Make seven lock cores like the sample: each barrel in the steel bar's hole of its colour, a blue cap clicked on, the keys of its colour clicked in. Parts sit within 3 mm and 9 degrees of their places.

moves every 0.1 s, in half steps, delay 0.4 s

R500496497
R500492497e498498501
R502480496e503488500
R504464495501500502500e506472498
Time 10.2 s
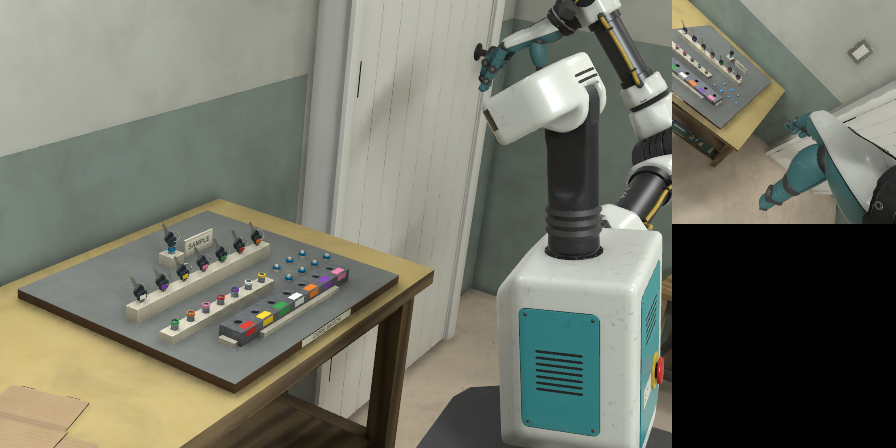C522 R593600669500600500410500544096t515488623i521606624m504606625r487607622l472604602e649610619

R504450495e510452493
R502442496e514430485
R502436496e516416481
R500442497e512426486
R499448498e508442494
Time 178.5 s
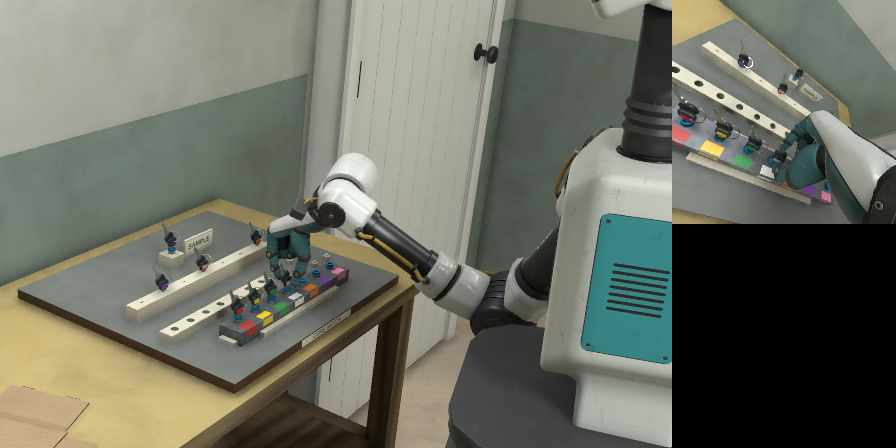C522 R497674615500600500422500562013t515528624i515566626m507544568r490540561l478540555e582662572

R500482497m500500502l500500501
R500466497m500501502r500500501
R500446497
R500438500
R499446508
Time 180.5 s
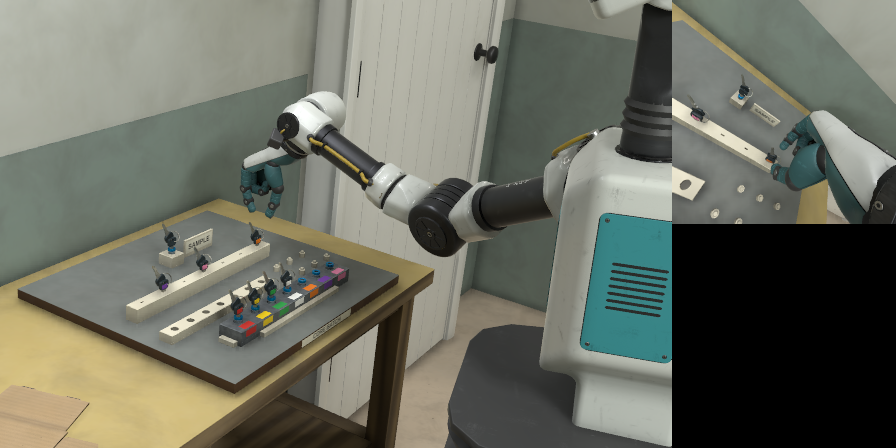C522 R482663661500600499416500554013t515527624i515567626m507543574r490540566l479539559e556629591

R500532497500500500500
R502516496
hold
R502498496
hold
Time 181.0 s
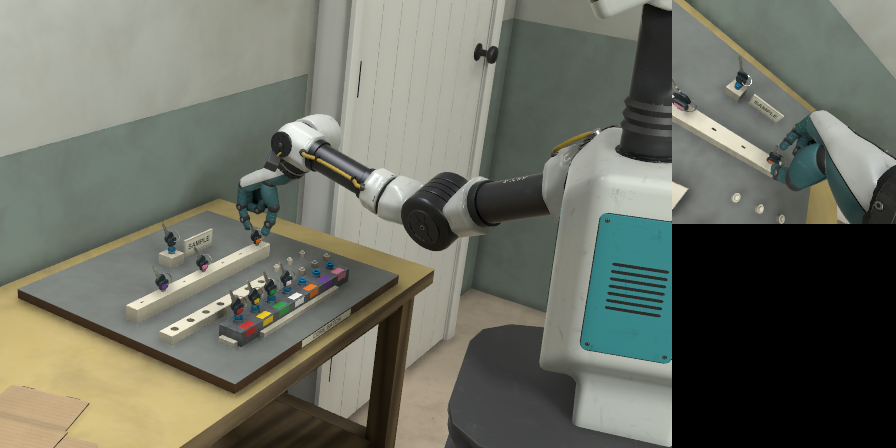C522 R481675662500600500416500554013t515527624i515567626m507543574r490540566l479539559e555630589

hold
R502496496t500503500i500495500
Rt500505500i501493500
Ri501493500
R504496495t500504500i501493500
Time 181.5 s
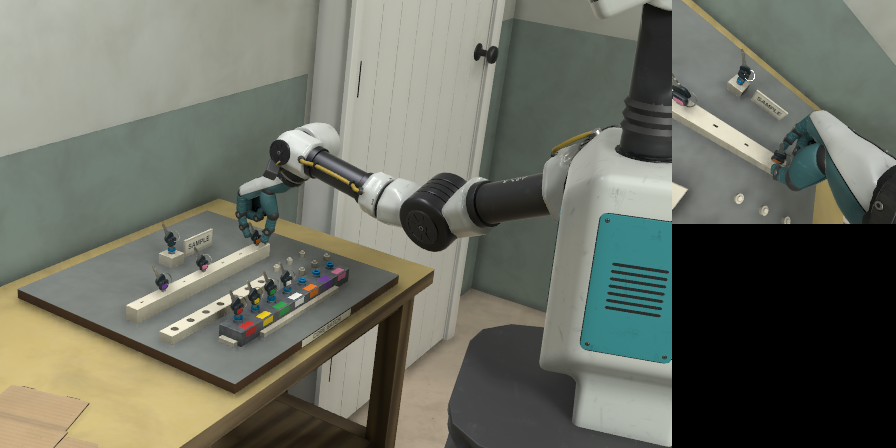C522 R481676662500600500416500554013t515527624i515567626m507543574r490540566l479539559e554630589

Rt500504500i501493500
Rt500504500i501493499
Rt500501500i500497499
Rt501505498i501493497
Rt501510496i502490496m500500497r500500497l500500498
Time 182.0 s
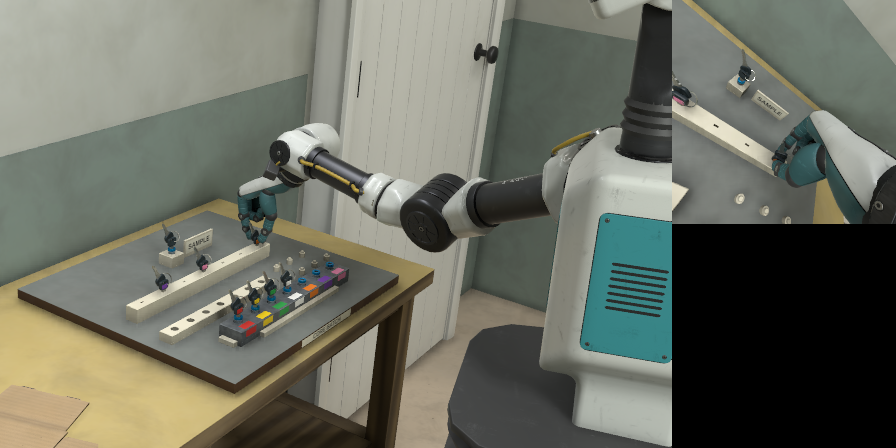C522 R481676662500600500416500554002t515533624i516557626m507543574r490540566l479539559e555631589

R502494496t501512496i502488496l501500497
R502486496m500500497r500500497
R502474496m500500497r500500497l501501497
R503458498m500500497r500500497
R505446496m500500497r500500497l500500498
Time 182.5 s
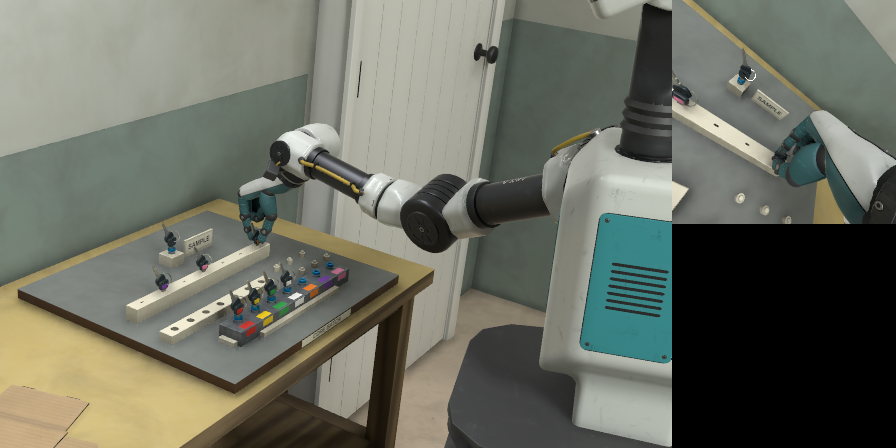C522 R481676662500600500416500554000t515534624i516555626m507544571r490540563l479539557e555631589

R512450489500502500500m500500497r500500497l500500498
R525464479500504500500
R539482461500508500500m500500497r499501498l500501498
R547490446500510500500
R546496424500512500500
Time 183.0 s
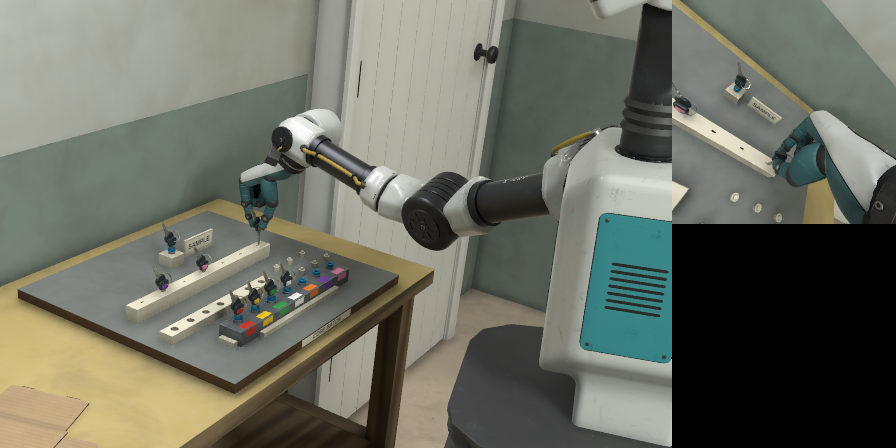C522 R482667661500600500416500554000t515534624i516554626m507544567r491540559l479540554e556631590

R536496407499514498500m500501498r500501499l500501499
R528498393499516498500
R526496391497516500500
R536498401497516500500r500502499
R547498423499514498500
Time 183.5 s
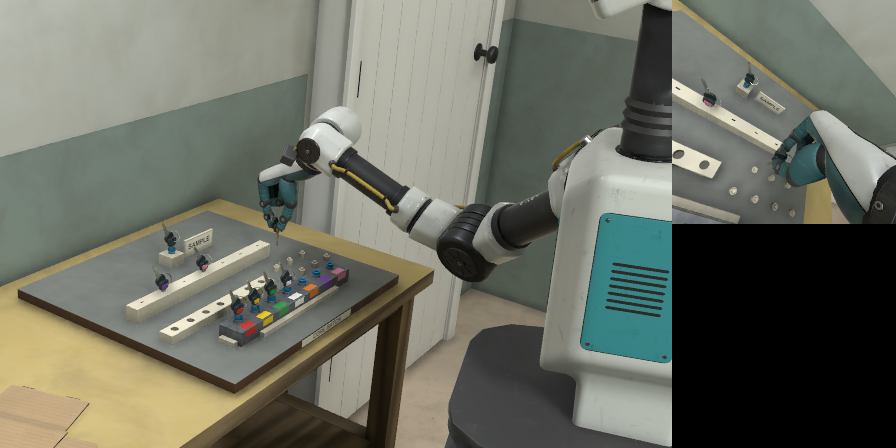C522 R492665647500600501421499562000t515534624i516554626m507544564r490541557l478541552e573645589

R545500450500510500500
R530502473500506500500
R512504489
R502504496
R500504497499500498500
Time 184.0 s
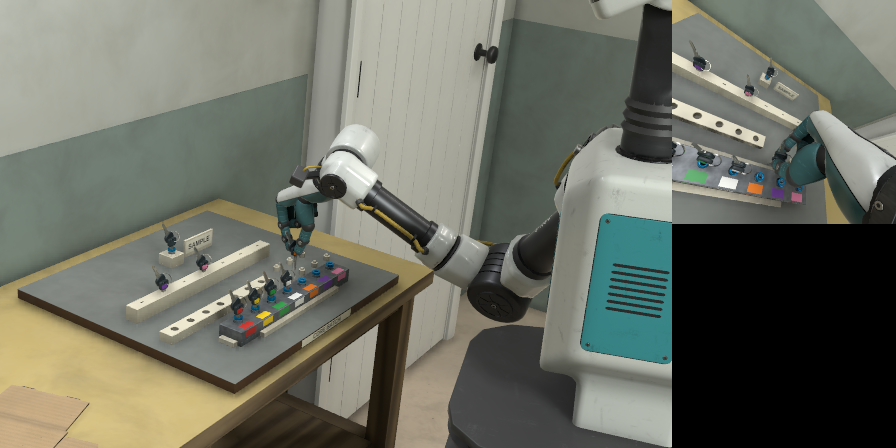C522 R501665625500600501430499571000t515534624i516554626m507545563r490543556l478542551e585656582

R500504497
R500502497
R500502497
R500504497
R500506497
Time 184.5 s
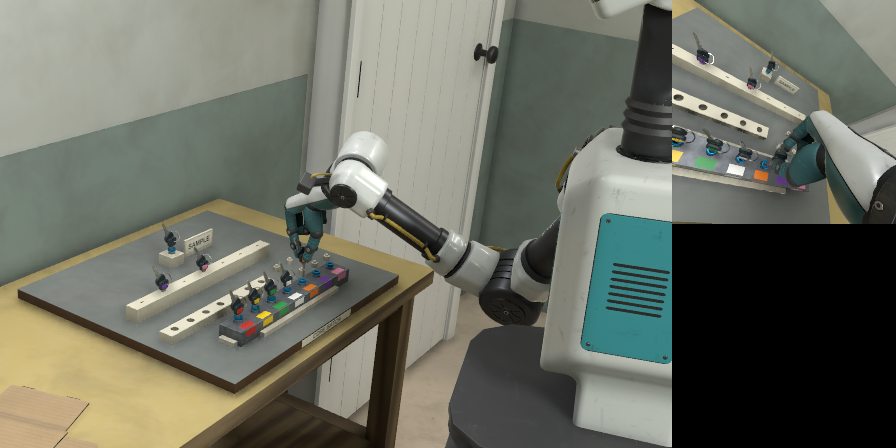C522 R503667624500600500431500572000t515534624i516554626m507545563r490543556l478542551e587656581

R500504497
hold
hold
hold
R505504496500492500500t503517494i503483493
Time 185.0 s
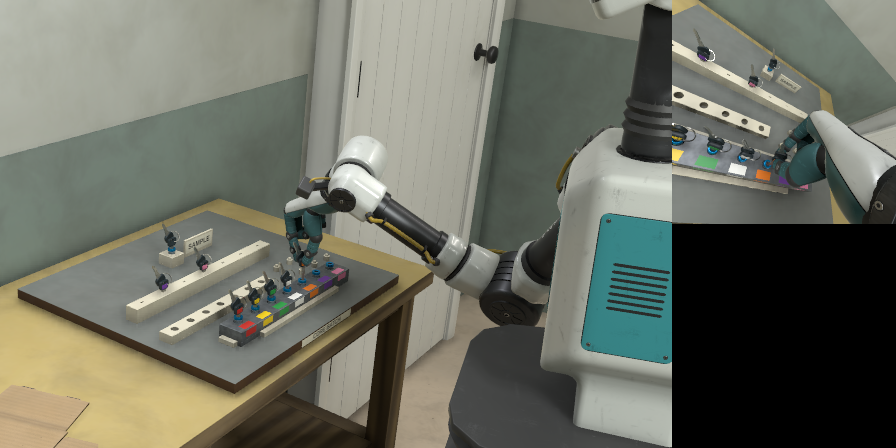C522 R503669624500600500431500572000t515534624i516554626m507545563r490543556l478542551e587657581

R505510494500486500500t503521492i504478490
R505514496500482500500t503522492
R502516496498482501500i504477490
R503518498
R500514497500496500500
R502514496
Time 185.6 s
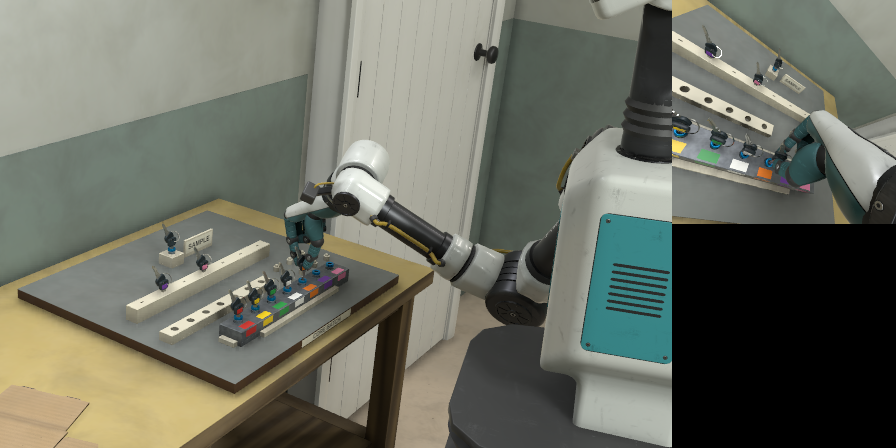C522 R503672624500600500424500565000t515535624i517554626m507545563r490543556l478542551e590656582

R502516496
R503520498
R503524498
hold
hold
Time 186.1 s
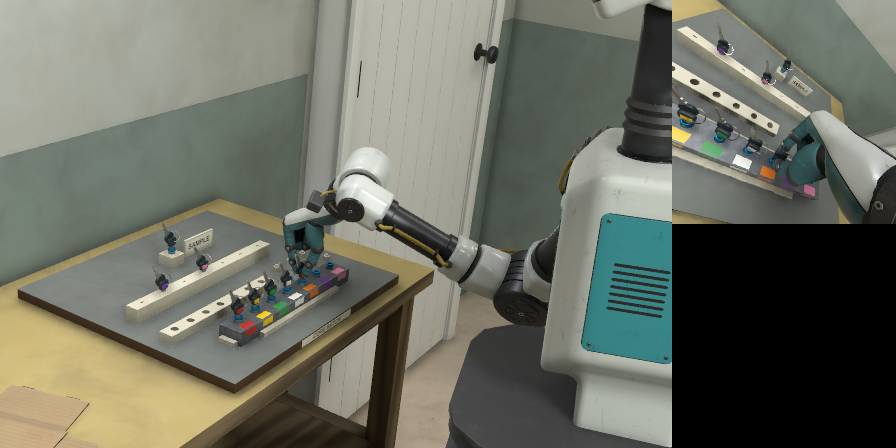C522 R503674624499600501422499562000t515535624i517554626m507545563r490543556l478542551e592656582

R504508499t502519493i503479490
R503496498t501515495i502482492
R503488498t501513496i502485494
R502482496t501511497i500487495
Rt503510497i498489495
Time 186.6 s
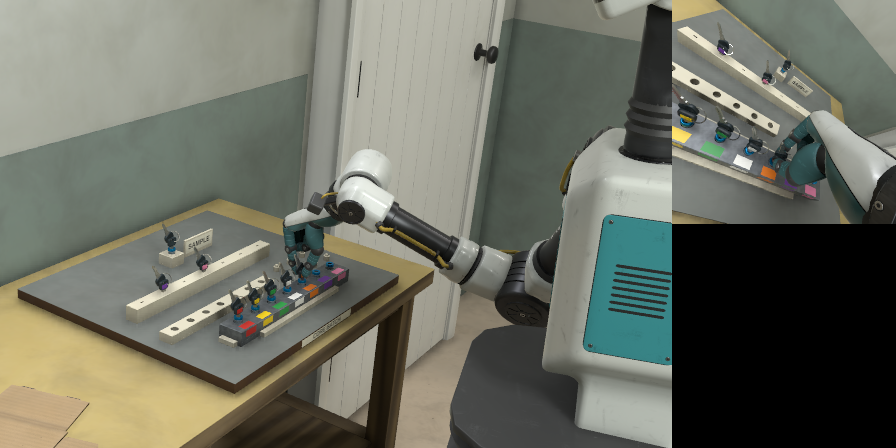C522 R503674624500600500422499562000t515535624i517554626m507545563r490543556l478542551e592656583

Rt504510497i500490496
Rt504509497i501491497
Rt502509497
Ri501491497
Rt501508498i501492497
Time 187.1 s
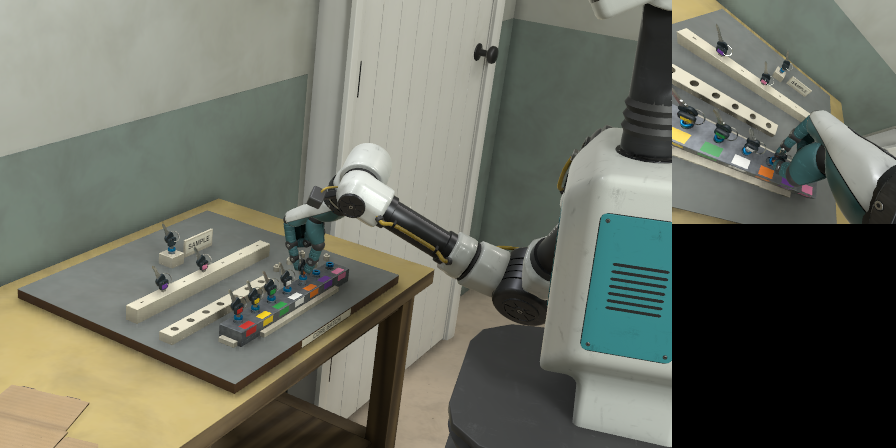C522 R504672624500600500422500562001t515534624i516554626m507545563r490543556l478542551e592656583

Rm500500501r500500501
hold
R500502497
R500510497l500500501
Rt500508498
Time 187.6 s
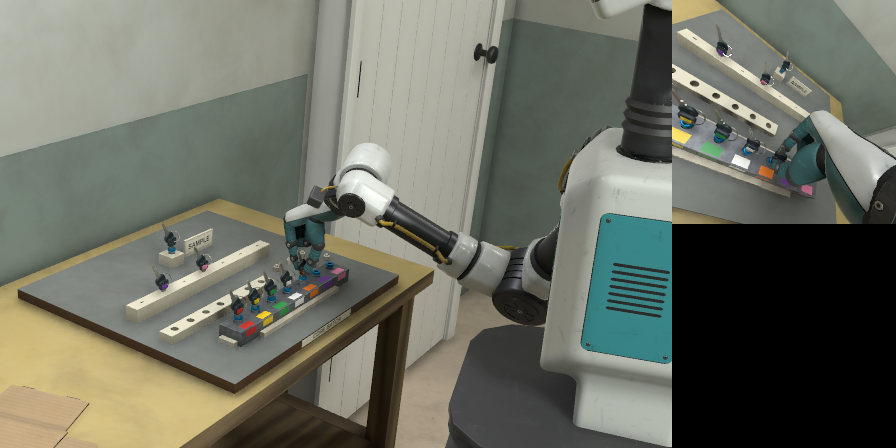C522 R503672624500600500422500562001t515533624i516554626m507545563r490543556l478542551e592656583

hold
hold
Rt501504499i501496499
R502498499t501500500i500499500
Rt500498500i500502500
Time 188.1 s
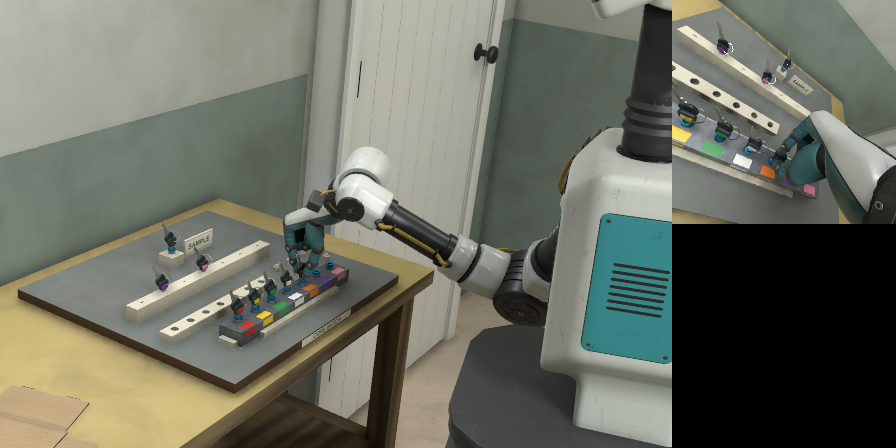C522 R503674624500600500422500562001t515534624i516554626m507545564r490543557l478542552e592656583

Rt500496500i499504500
Rt500491500i499512499m500500502r500499502l500500501
Rt500494500m500498504r500498503l501499504
Rt500498500i499507500m500499503r500499502l500499503
Rm500498505r500497504l501498505
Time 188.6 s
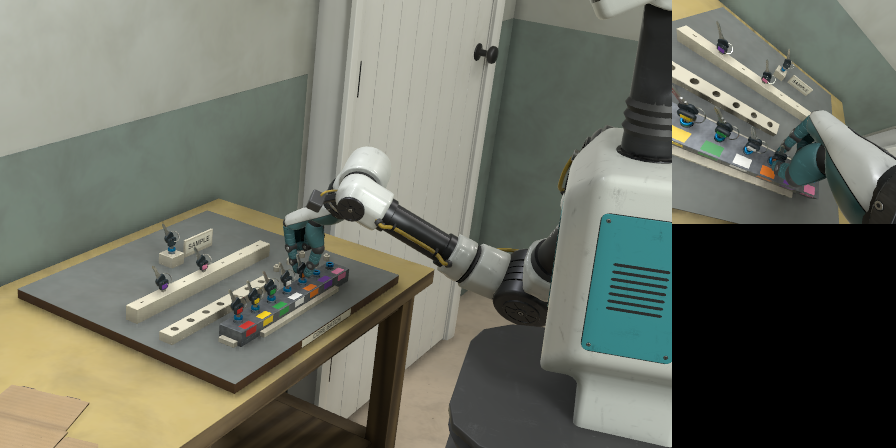C522 R503674624500600500422500562006t515530624i516558626m507545564r490543557l478542552e592656583

R500492497m500498504
R500482497t500501500i500499500m500499504r500498503
R500466497r500500502l500500502
R500448497
R498440497m499501502r500501501
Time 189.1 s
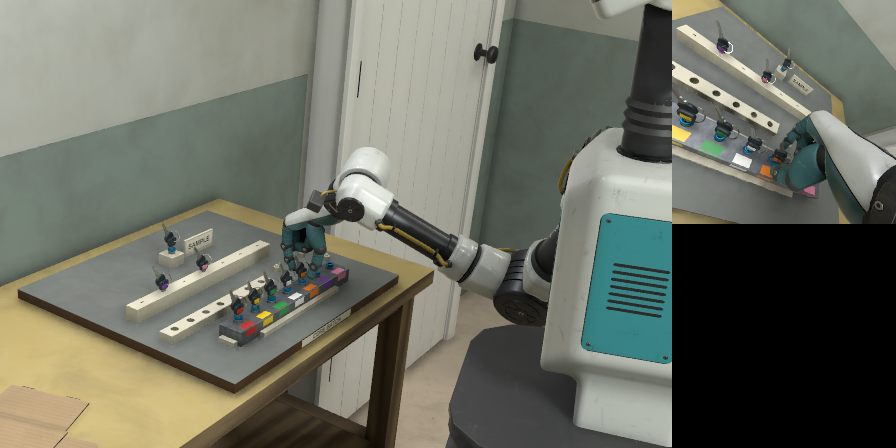C522 R503674624500600500422500562013t515527625i515567626m507542570r490539563l479539558e592656583

R492444496r500501501
R473460490500498500500r500501501
R445478483500496500500m500501501r500501501
R419492475500496500500m500501501r500500501
R402496468500496500500
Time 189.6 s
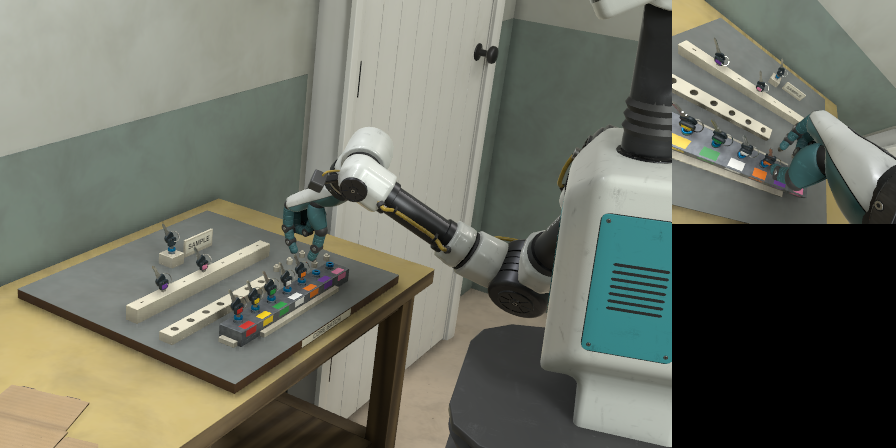C522 R503663624500600500422500562013t515527625i515567626m506542573r490540565l478539560e589653586

R397496464502494499500
R395496466503494500500
R396496467501494502500
R397496469501494502500
R397496469
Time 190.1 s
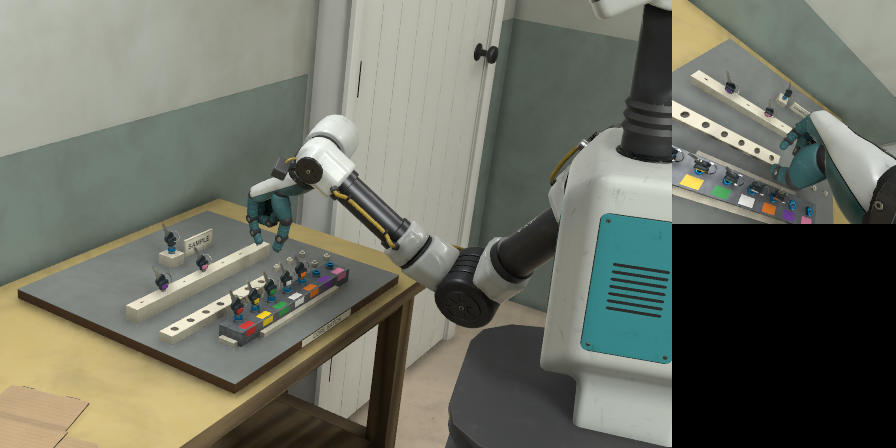C522 R483661618501600499420501559013t515527625i515567626m506543574r490540566l479539560e563653572

R397496469501496502500
R411502471501496502500
R432510478501496502500
R461526487
R484542495
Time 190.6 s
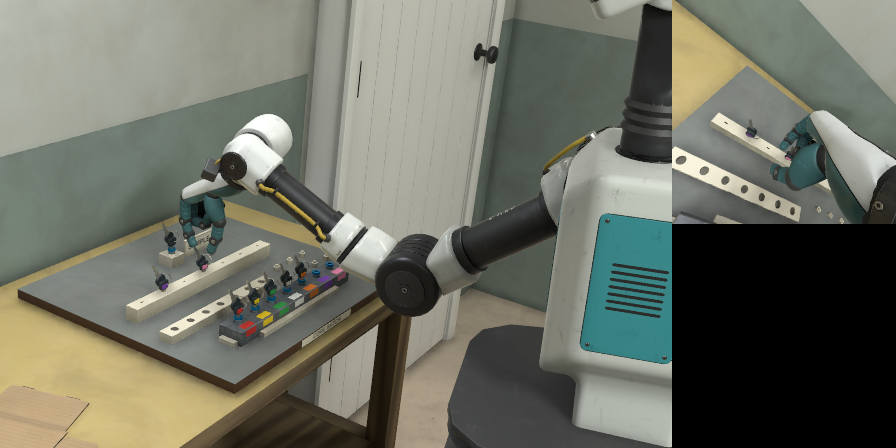C522 R456661610501600499417501555013t515527625i515567626m506543574r490540566l479539560e541642560

R499552498501500502500
R502552499
R500540497
R502528496
R503514498
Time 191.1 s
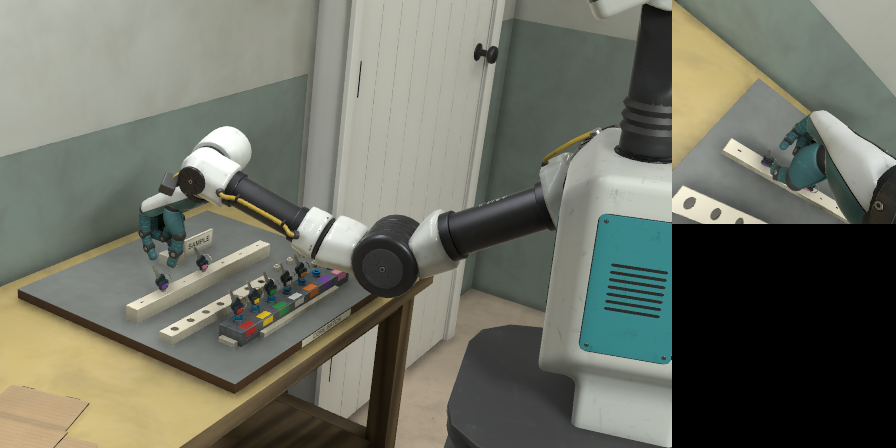C522 R446670607501600500416501554013t515527625i515567626m506543574r490540566l479539560e536637557

R503504498
hold
hold
Rt500505500i501494500
R500498500
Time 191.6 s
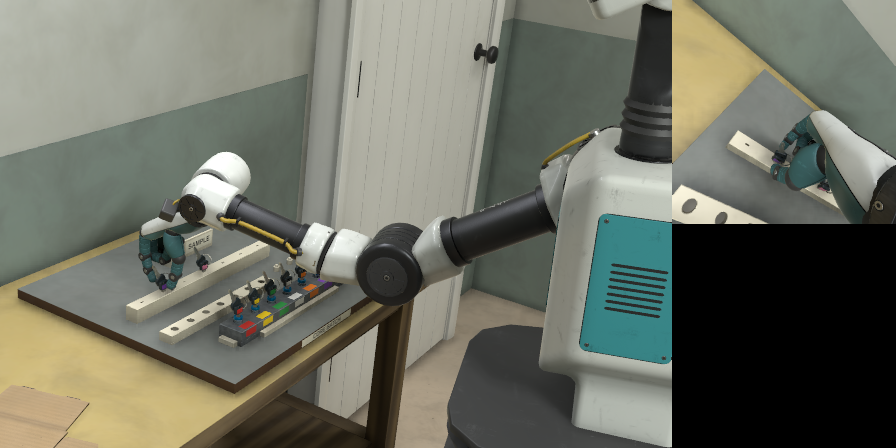C522 R446676607500600500416500554013t515527625i515567626m506543574r490540566l479539560e537639556

Rt500505500i501493500
Rt500505500i500494500
Rt500505500i500494500
Rt500501500i501493500
Rt500502499i501494499
Rt500506498i501494497l500500499
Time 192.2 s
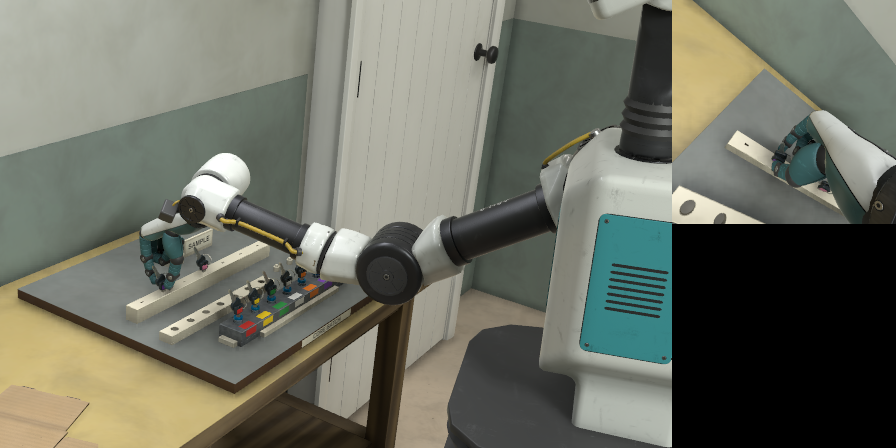C522 R446676607500600500416500554003t515533625i516559626m506543574r490540566l479539560e537638557

Rt501512496i501492496m500500497r500500498l500500497
R502494496t501515496i501490496r500500497l501500497
R502486496i502489496m500500497
R500474497t501512497m500500497r500500497l501501498
R500456497m500500497r500500497l501501498
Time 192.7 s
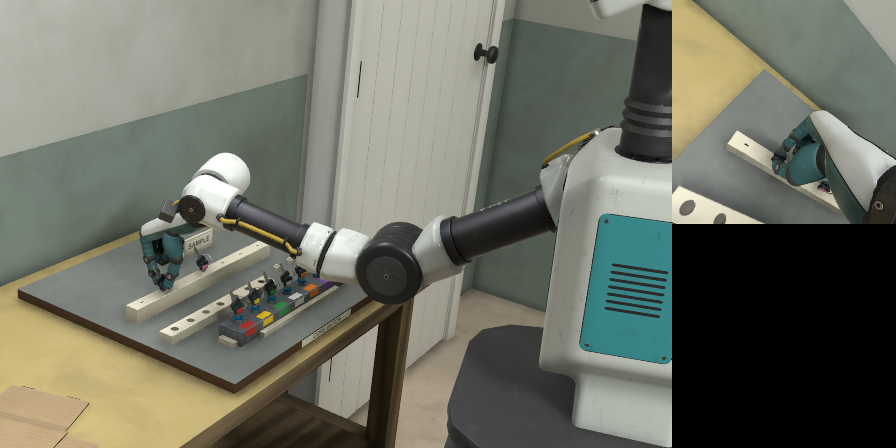C522 R446676607500600500416500554000t515535624i516555625m506543572r491540565l478539558e537638557

R505444496m500500497l500500498
R518450491t502511496m500500497r500500497l500500498
R538466487500502500500
R568484495m500500497r499501497l500501498
R592492510500504500500
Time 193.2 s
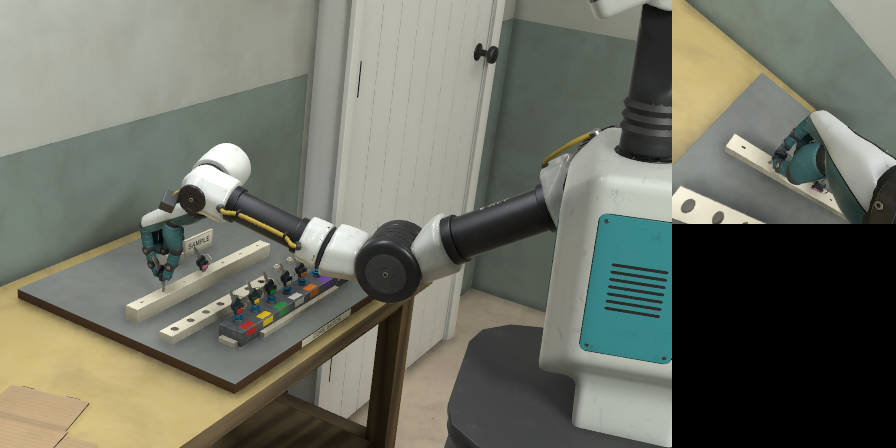C522 R447668607500600500416500554000t515536625i517556626m506544568r491540561l479540554e536637557

R604498533500506500500
R604498553499506498500m500501498r500501499l500501499
R597496568499504498500
R592496574499504498500
R591496572499504498500r500502499
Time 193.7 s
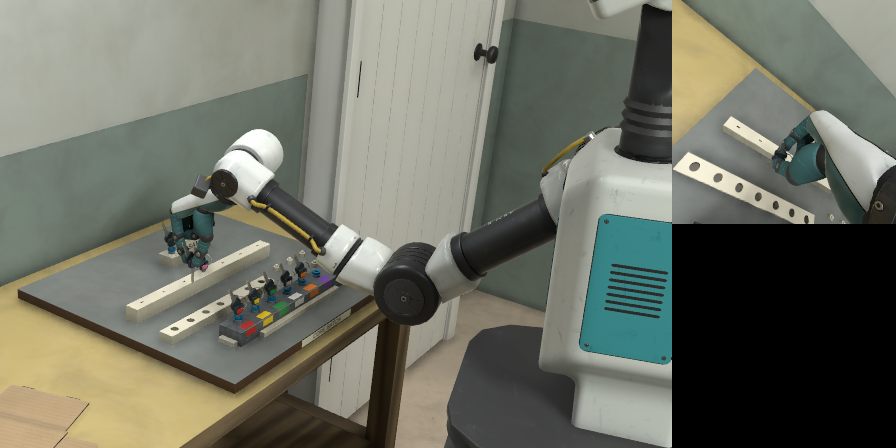C522 R466665610499600501418499557000t515536624i517555626m506544564r490540557l479541552e548649560

R591496570500504500500
R595496564500506500500
R599496554500506500500
R599496529
R585496504500502500500
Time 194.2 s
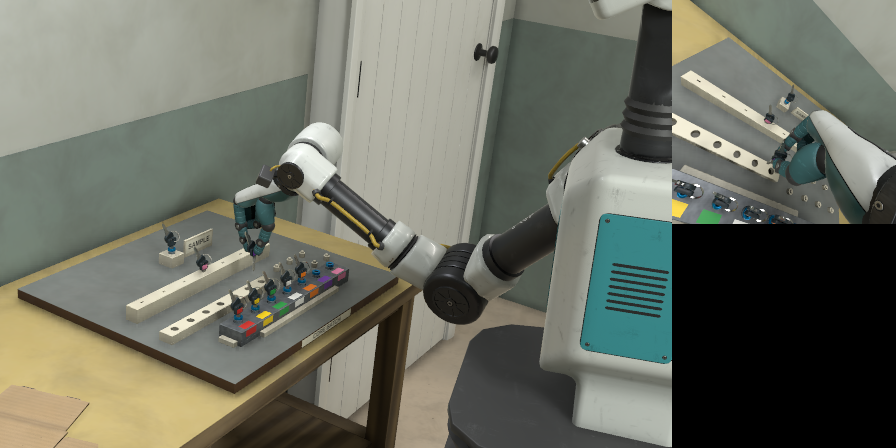C522 R489665629500600500420500560000t515536624i517555626m506545563r490543556l478542551e570653579

R556500491
R526504488
R507506492
hold
R500502500
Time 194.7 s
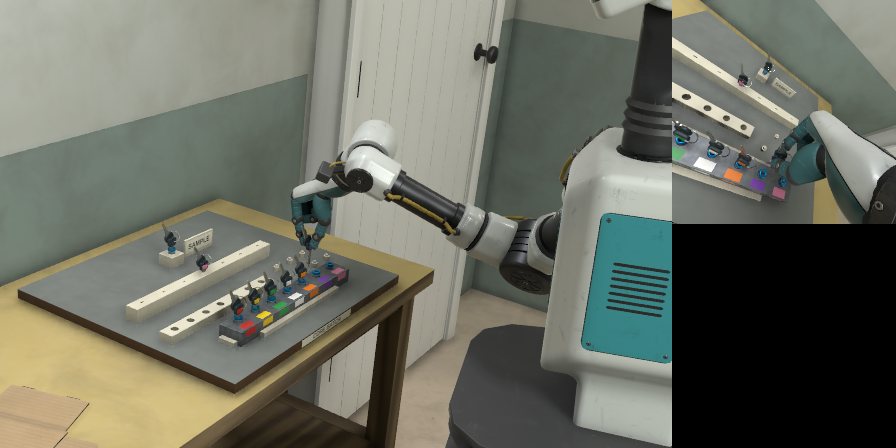C522 R509666634500600500421500562000t515536624i517555626m506545563r490543556l478542551e599646595

R502502499
R500504497
R500504497
R499504498
R500504497
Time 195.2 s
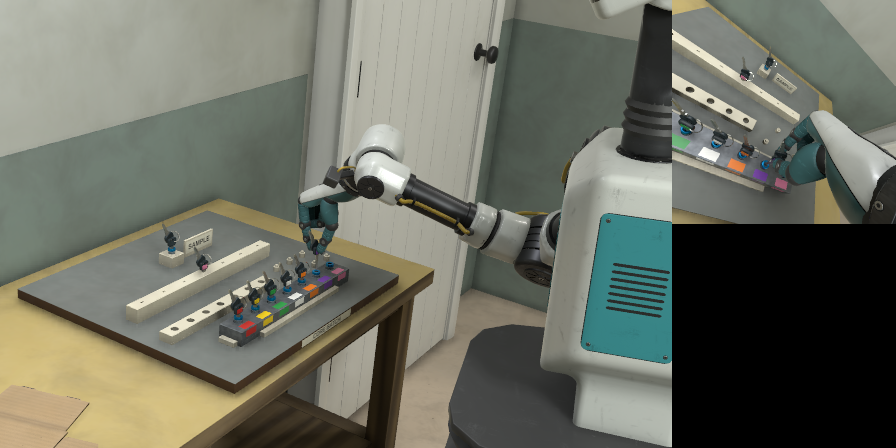C522 R509667634500600500421500562000t515536624i517555626m506545563r490543556l478542551e601645595

R500502497500502500500
R500500497
hold
hold
hold
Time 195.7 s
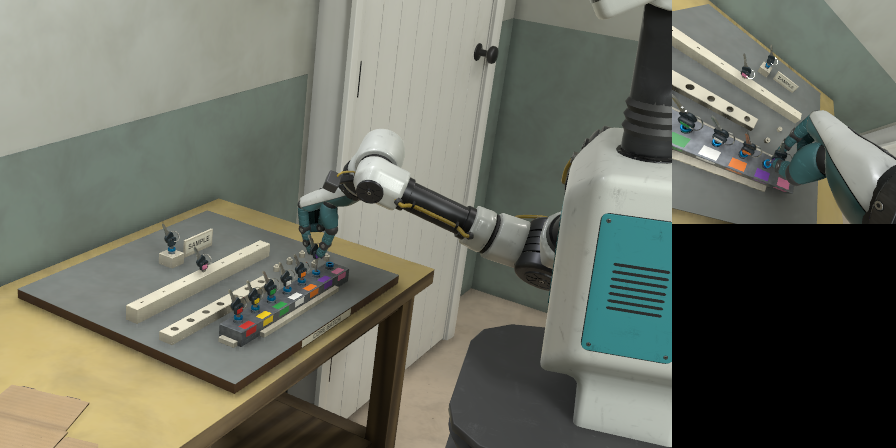C522 R509669634500600500422500562000t515536624i517555626m506545563r490543556l478542551e601646594

hold
Rt503511497
hold
R499496498
hold
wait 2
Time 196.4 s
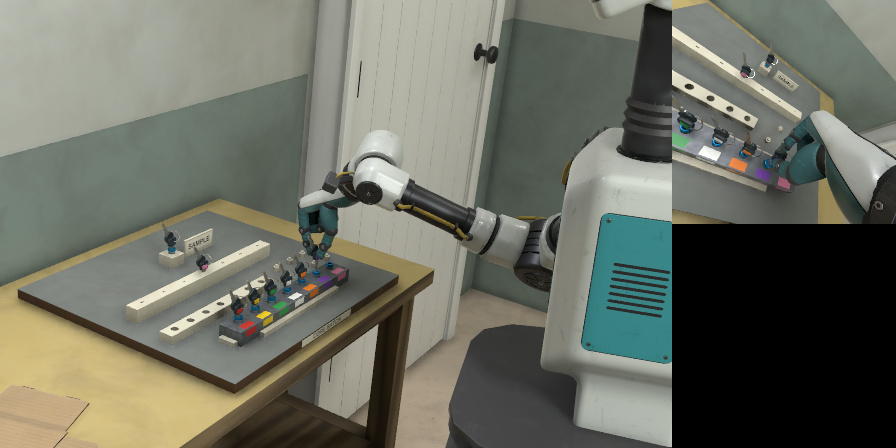C522 R509669634500600500422500562000t516535624i517555626m506545563r490543556l478542551e601647594

R502504496t502517494i503482493
R505512496t503522492i504478490
R505516496t503522491i503477489
R503516498t503523491
R502516496
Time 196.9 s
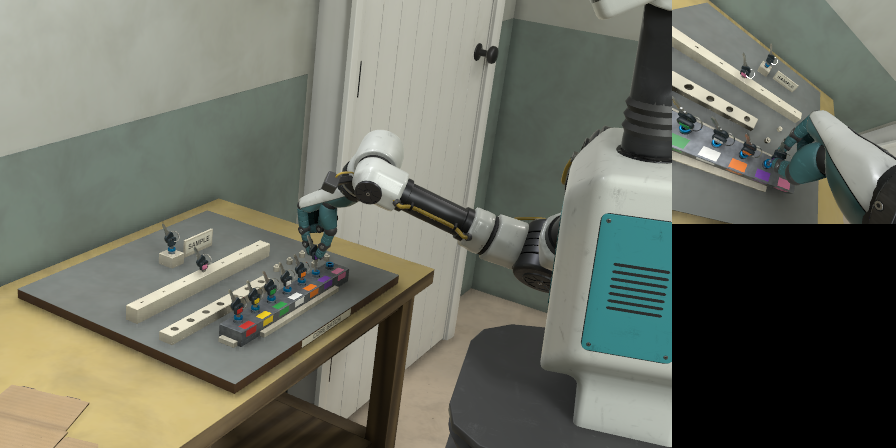C522 R509670634500600500422500562000t516536624i518555626m506545563r490543556l478542551e601647593

R500516497
R500512497
R500516497
R502520499
R502524499
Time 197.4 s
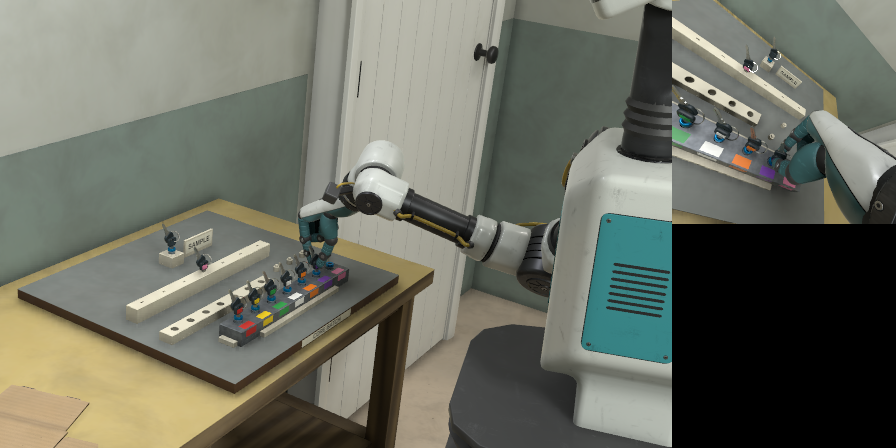C522 R509674634500600500422499562000t516536624i516554625m506545563r490543556l478542551e602649592

hold
Rt502522491
hold
hold
R503508498
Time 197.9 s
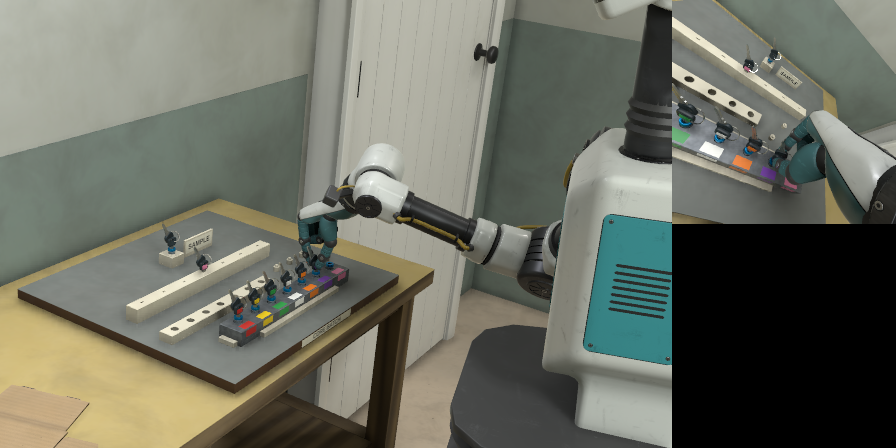C522 R509674634499600501422498562000t516536624i516555625m506545563r490543556l478542551e601649591

R503494498t502518494i504481492
R502488496t501515495i503484494
R500484497t501513496i503486495
R499484496t501512496i502488496
Rt501511497i501489496
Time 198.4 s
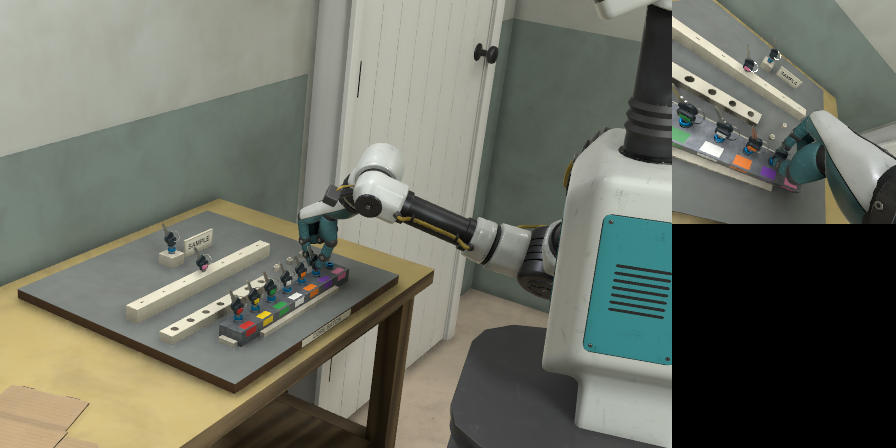C522 R509674634500600500422500562000t515536624i516555626m506545563r490543556l478542551e602649592

Rt501510497i501490496
hold
R502496499t501510497i501491497
Rt501509497i501492497
hold
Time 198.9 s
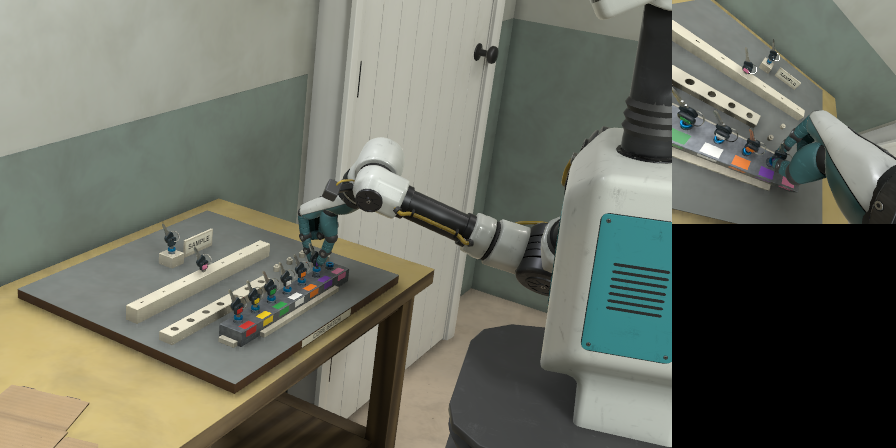C522 R509672633500600500422500563000t515535625i516555626m506545563r490543556l478542551e601648593

hold
R500504497m500500501
R500510497
R500508497i501492498r500500501
hold
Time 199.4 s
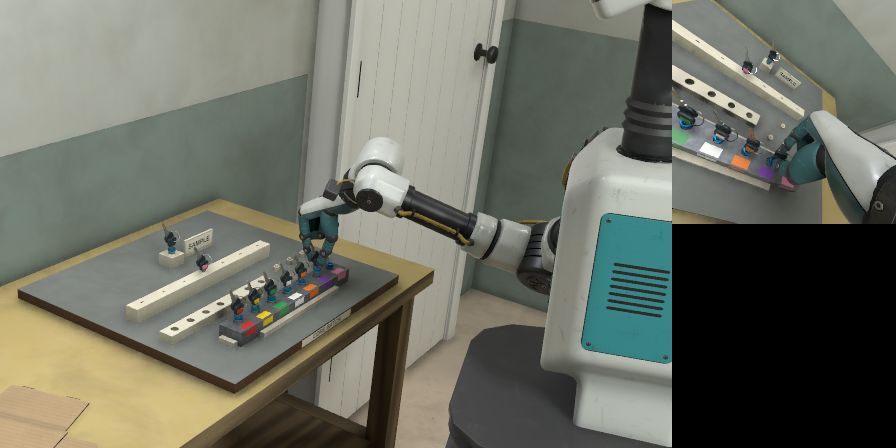C522 R509672634500600500422500563000t515535624i516556626m506545563r490543556l478542551e602648593

Rt501508498
Rl500500501
hold
Rt501506498i501494498
Rt500502499i500498499l500500499
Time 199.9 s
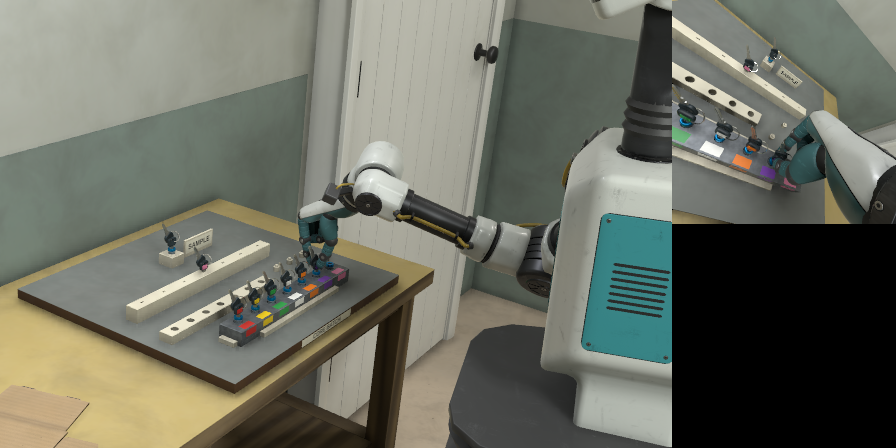C522 R509674634500600500422500562000t515535624i516556626m506545564r490543557l478542551e602649592

Rt500499500i500501500
Rt500497500i500503500
Rt500495500i499505500
R500498497t500491500i499512499m500500502r500499502l501498503
Rt500495500i499509500m500497505r500497504l500499503
Rt500498500i499505500m500498505r500497504l501498505
R500494497m500500503r500498504l500500503
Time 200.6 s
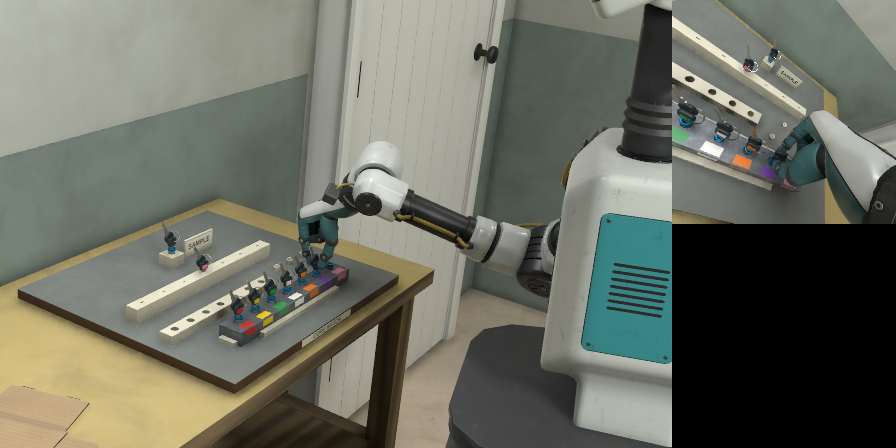C522 R509674634500600500422500563005t515532624i516558626m506545564r490543557l478542551e602649592

R500488497i500499500m500500502r500500502l500500503
R500476497m500500502r500500502l500500502
R499458498m500500502r500500502
R499444498m500500502r500500502l501500501
R498442494m500500502l501500501
